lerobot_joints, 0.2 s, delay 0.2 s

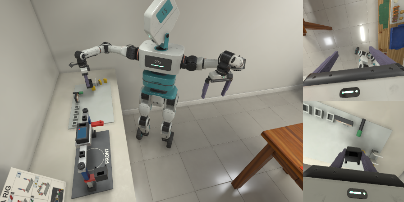R joints 113 114 -103 106 -97 100 -138, 241 -590 146, 0 0 -100, -76 -65 0, 58. L joints 168 79 -135 111 -66 115 -119, 316 415 349, 0 0 -100, 48 -88 0, 128. Torso joints 398. Base. Camera 1191 236 989, -72 -18 -67, -28 96 4
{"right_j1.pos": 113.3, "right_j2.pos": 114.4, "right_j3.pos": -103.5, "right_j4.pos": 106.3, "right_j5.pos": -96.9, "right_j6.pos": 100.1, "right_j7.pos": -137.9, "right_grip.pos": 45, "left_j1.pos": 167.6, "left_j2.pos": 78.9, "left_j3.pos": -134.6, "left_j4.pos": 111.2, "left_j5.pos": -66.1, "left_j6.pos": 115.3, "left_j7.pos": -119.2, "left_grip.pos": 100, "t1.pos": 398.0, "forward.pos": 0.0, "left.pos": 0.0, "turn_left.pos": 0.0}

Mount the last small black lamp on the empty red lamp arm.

{"right_j1.pos": 114.5, "right_j2.pos": 101.6, "right_j3.pos": -102.7, "right_j4.pos": 109.9, "right_j5.pos": -90.5, "right_j6.pos": 102.0, "right_j7.pos": -100.7, "right_grip.pos": 37, "left_j1.pos": 167.6, "left_j2.pos": 79.0, "left_j3.pos": -134.6, "left_j4.pos": 111.2, "left_j5.pos": -66.1, "left_j6.pos": 115.3, "left_j7.pos": -119.2, "left_grip.pos": 100, "t1.pos": 398.5, "forward.pos": 0.0, "left.pos": 0.0, "turn_left.pos": 0.0}
